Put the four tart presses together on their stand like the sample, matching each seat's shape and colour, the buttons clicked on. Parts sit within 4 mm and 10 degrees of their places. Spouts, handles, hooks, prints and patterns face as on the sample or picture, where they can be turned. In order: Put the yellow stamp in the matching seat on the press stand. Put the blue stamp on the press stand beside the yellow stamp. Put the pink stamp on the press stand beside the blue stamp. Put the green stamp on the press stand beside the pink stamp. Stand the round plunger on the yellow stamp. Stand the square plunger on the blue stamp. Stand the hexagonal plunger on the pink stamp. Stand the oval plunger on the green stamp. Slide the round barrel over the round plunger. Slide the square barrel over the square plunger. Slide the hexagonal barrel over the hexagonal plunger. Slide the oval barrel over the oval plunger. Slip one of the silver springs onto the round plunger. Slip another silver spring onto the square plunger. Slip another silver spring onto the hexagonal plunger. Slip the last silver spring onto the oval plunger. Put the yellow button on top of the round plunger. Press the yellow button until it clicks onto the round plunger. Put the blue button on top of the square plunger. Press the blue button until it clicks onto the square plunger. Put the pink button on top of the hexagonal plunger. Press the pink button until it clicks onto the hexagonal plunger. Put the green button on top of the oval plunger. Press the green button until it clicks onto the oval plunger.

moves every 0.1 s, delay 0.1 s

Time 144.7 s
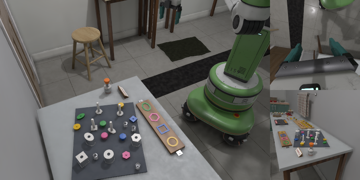C544 R551640536500600500577500436094e628598572

hold
B503499500
B509496500
B518492500
B527489500
B534486499
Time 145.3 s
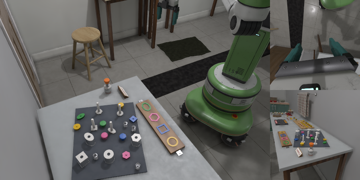C544 R544640533500600500577500436094e621598568

B539483499
B541482500
B542482500
B541483500
B538484500
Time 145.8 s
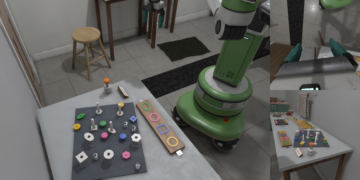C544 R522640522500600500576500436094e599598557

B533486499
B525489499
B517493500
B508497500
hold
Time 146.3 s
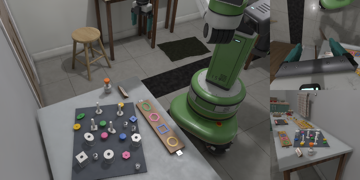C544 R510640516500600500576500435094e588598551

hold
R496500493500500500460
R492500485500500500460
R486501473500501500460
R481501462500502500500e466491493
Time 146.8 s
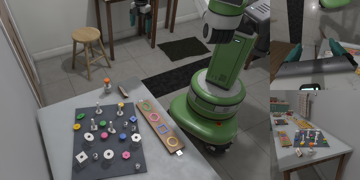C544 R507640510500600500576500435084e581597550

R477501455500502500464e458489489
R475501452e454490486
R475501451500501500500e452492483
R475501450500502500500e453492480
R475501450499502501500e454493476
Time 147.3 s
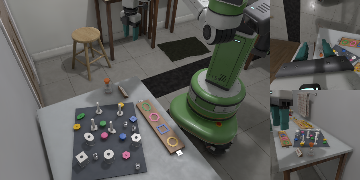C544 R494641485500600501574500432048e557591542

R474501451499502501500e455494473
R474500451500502500500e455495470
R475501451500502500500e457495467
R475501451
R475501451500502501500
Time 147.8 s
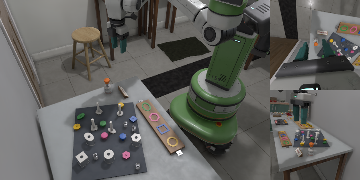C544 R480642458500600500571500430048e533589526

R475501451
R475501451499502500500e467499458
R474501451499502500500e470498456
R475501451e472500454
R475501451500501501500e474503452
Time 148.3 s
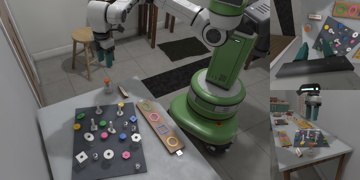C544 R466642432501600500569500428048e515589502

R475501451500502501500e477504450
R474500451500502501500e481504449
R474501452500502501500e483506446
R476501453e487506446
R477501455499501500500e491506446
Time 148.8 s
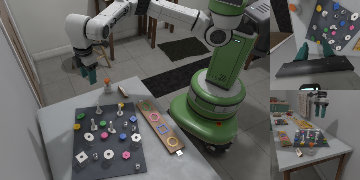C544 R453643408500600501567500426048e506591480

R480500462499502501500e495504452
R484501471
R489500480
R493500488500500500500
R496500495
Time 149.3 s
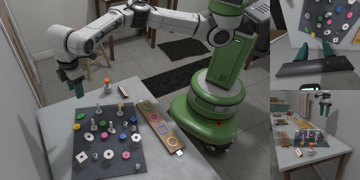C544 R445643391500600500565500424048e503594454

R498500498
hold
hold
hold
R495501500
R490505500
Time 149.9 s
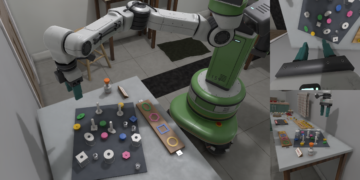C544 R444643391500600500565500424048e503594452

R486517500
R485528500
R487540501
R491545500e498523495
R494545500e499520498
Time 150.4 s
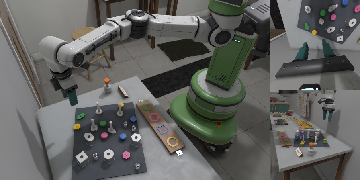C544 R437658391501600500565500424048e502604447

R497540500
R498534501
R499526500
R500517500
R500510500
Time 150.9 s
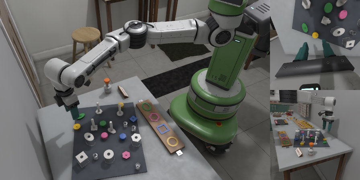C544 R435676391500600500565500424048e501613446

R500504500
R500501500
hold
hold
R501506500
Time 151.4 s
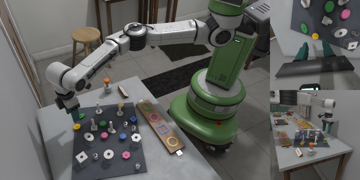C544 R435678391500600500565500424048e501614446

R502513499
R501524499
R500532500
R500533500e502516496
R500527500e502512495
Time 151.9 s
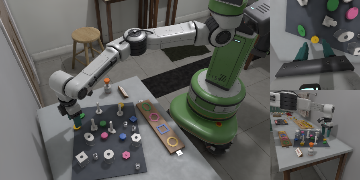C544 R436691391500600500565500424048e502621445

R500518500
R500512500500500500478
R500506501
R500503500
hold
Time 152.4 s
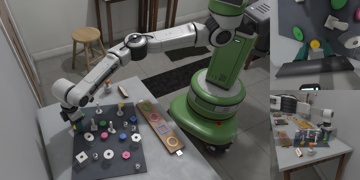C544 R436697391500600500565500424039e503624443

hold
hold
hold
R501499500500500500495
hold
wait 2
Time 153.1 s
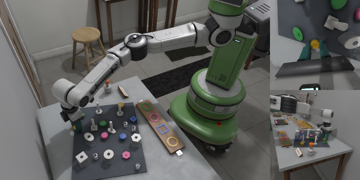C544 R436697391500600500565500424030e502624443

R500492500
R500483500
R501469500
R506459500e497474515
R521459497
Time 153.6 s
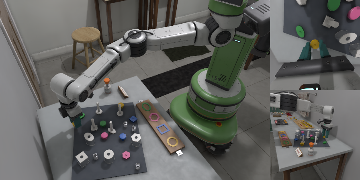C544 R437686391500600500565500424030e501617447

R537468494
R548481492
R553490491e500488528
R556498490e501491523
R556500491e501494517
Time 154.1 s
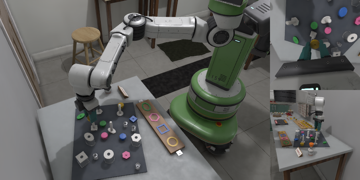C544 R461676386499600500565501424030e501609462

R556500490e501495512
R556501490
R556500490
R556501490
R556500489e500497495
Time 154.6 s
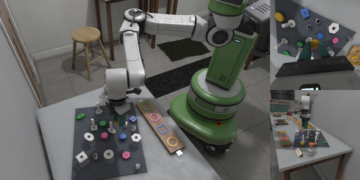C544 R491676381500600500565500424030e501608466

R555500490e500495491
R555500490e500496486
R555501490
R555503490
R554505491
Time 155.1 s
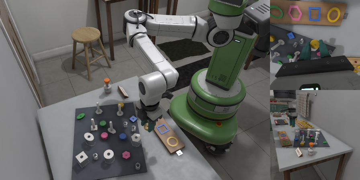C544 R520677375500600500565500424030e501607458

R552510492
R547515492e502507473
R534521494e502510478
R520523496e501516486
R509520499e501516494
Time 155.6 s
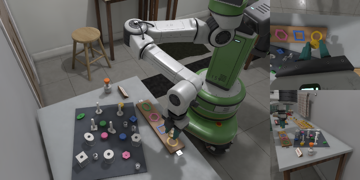C544 R541686371500600500565500424030e501612446

R503513500
R500507500
hold
hold
hold
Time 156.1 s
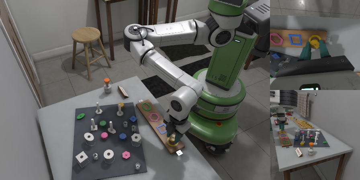C544 R542690371500600500565500424030e501615446

R500504500
R501509500
R501512500
R500511499
R500508500
R500505500
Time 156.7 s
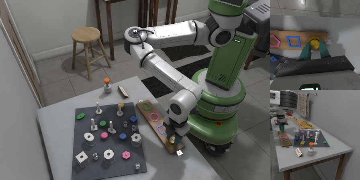C544 R542695371500600500565500424030e502619445

hold
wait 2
R500500500500500500513
R500499500
hold
hold
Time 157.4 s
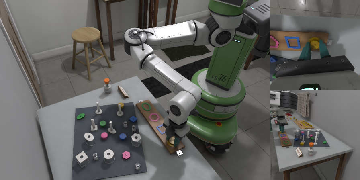C544 R542695371500600500565500424035e502619445

hold
hold
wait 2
R500493500
R499484500
R496471503e498478507
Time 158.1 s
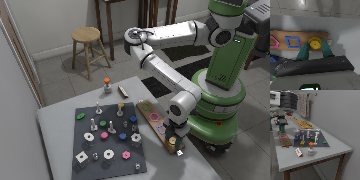C544 R542694371500600500565500424043e502619445

R490463508500498500500
R479463516500497500500
R468470524500497500500
R461479529500497500500e500483544
R458488531e502488545
